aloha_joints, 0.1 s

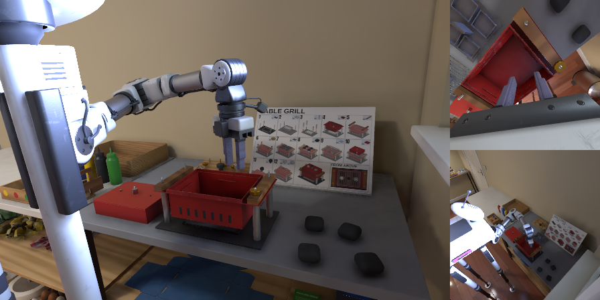R joints -19 98 76 125 75 96 101, 509 -267 190, 0 0 -100, -49 -87 0, 38. Torso joints 623. Base. Camera -120 -548 423, 86 42 -28, 42 -91 -6
[-0.331, 1.715, 1.326, 2.184, 1.314, 1.682, 1.768, 0.34, 0.623, 0.000, 0.000, 0.000]

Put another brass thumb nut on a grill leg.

[-0.469, 1.692, 1.335, 2.167, 1.340, 1.692, 1.766, 0.34, 0.623, 0.000, 0.000, 0.000]
